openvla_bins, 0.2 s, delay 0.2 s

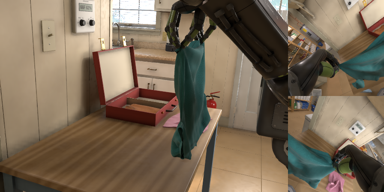R 185 -184 896, -17 93 32, -91 -27 32, 0, tips 17 44 122, 21 57 125, 5 55 125, -12 51 121, -27 53 109. L 96 -130 683, -17 93 31, 91 27 -31, 0, tips 16 -45 122, 20 -59 125, 4 -55 123, -13 -52 121, -28 -55 109. Base. Camera 461, 4 -96 -27

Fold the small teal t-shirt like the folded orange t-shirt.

125 130 130 127 128 125 0 128 128 128 128 128 128 128 128 128 128 128 128 128 128 128 124 130 130 126 129 124 0 128 128 128 128 128 128 128 128 128 128 128 128 128 128 128 128 128 128
